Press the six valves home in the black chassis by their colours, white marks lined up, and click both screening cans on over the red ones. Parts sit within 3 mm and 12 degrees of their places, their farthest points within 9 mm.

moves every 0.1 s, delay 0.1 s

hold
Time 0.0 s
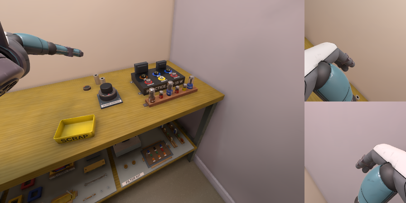C539 R564474361463547580581474552119t521486652i530630654m506630655e655469239 L429528349526534590596505471119t521513652i530370654m506370654e356578260 E491539

hold
Ri501500500m501500500
Ri503500500m502500500
Rm503500500
Ri503501500
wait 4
B500502500
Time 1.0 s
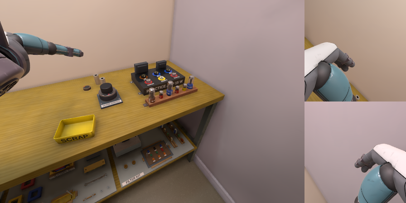C539 R563474361463547580581474552119t521486652i534630654m509630655e655469239 L429528349526534590596505471119t521513652i530370654m506370654e356578260 E491539

B499509500
B497517500
B496525500
B496530500
B496532500
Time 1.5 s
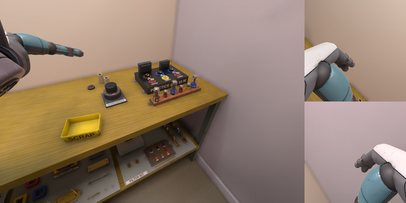C539 R564474361463546580581474552119t521486652i534630654m509630655e656470239 L429528349525534590596505471119t521513652i530370654m506370654e357578261 E491539

B496530500
B496526500
B497519500
B498511500
hold
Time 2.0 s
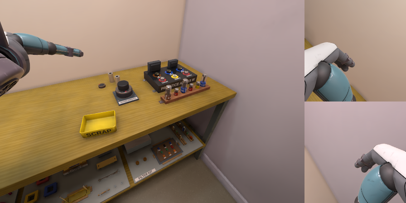C539 R563473361463547581581474552119t521486652i534630654m509630655e656469239 L429528349526534590596504471119t521513652i530370654m506370654e357578261 E491539

hold
hold
hold
hold
hold
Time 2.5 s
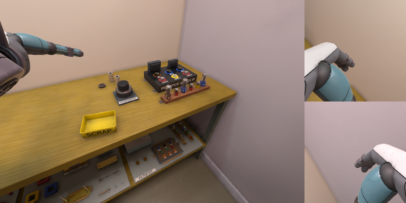C539 R564474361463547580581474552119t521486652i534630654m509630655e655469239 L429528349526534590596505471119t521513652i530370654m506370654e356578260 E491539

hold
hold
E499500
E485497
E458490
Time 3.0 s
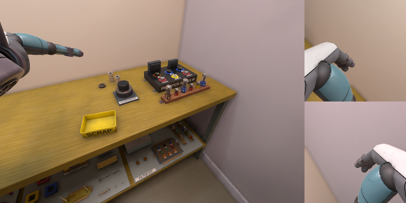C539 R563474361463547580581474552119t521486652i534630654m509630655e655469239 L429528349525534590596505471119t521513652i530370654m506370654e355578260 E491539

E424482
E391474
E368469
E358466
E364468
